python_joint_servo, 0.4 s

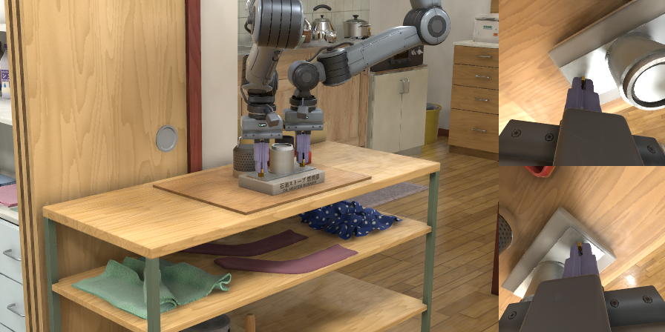R joints -9 12 -65 91 13 -77 93, 157 16 66, 0 -1 -100, -65 -76 1, 4. L joints -26 27 -34 106 -14 -68 13, 164 164 66, 0 0 -100, -66 -75 0, 4. Torso joints 681. Base. Camera -1145 1604 547, 66 -71 -24, -73 -68 0
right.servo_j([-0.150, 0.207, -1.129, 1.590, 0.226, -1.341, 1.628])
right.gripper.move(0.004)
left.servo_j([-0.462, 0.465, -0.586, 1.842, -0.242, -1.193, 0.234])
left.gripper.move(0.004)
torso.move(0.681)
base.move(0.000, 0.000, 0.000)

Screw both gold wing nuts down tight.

right.servo_j([-0.151, 0.204, -1.125, 1.589, 0.235, -1.341, 1.639])
right.gripper.move(0.026)
left.servo_j([-0.458, 0.469, -0.589, 1.842, -0.251, -1.192, 0.224])
left.gripper.move(0.025)
